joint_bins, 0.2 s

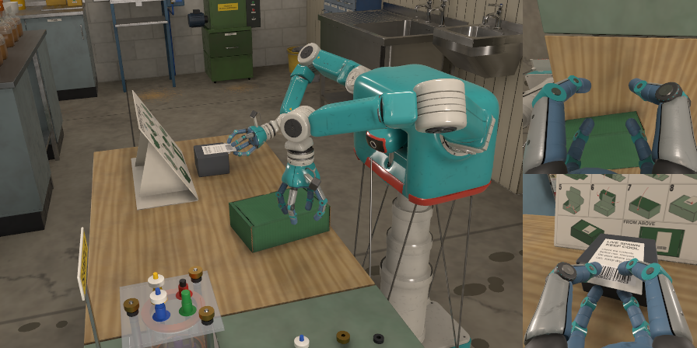R joints 34 97 -74 123 -58 -41 -82, 473 -424 75, 96 19 -20, 0 -72 -69, 30, tips 0 -22 123, 22 0 123, 0 22 123, -22 0 123. L joints 116 64 -109 97 -66 76 91, 488 272 178, 1 6 -100, 72 69 5, 63, tips 0 38 123, 38 0 123, 0 -38 123, -39 0 124. Torso joints 374. Base. Camera 875 1257 777, -26 -87 -43, -95 30 -3

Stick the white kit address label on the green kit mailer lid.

128 128 128 128 128 128 128 44 128 132 128 125 128 128 128 124 128 132 128 128 128 128 128 128 128 128 128 127 128 128 128 128 128 128 128 128 128 128 128 128 128 128 128 128
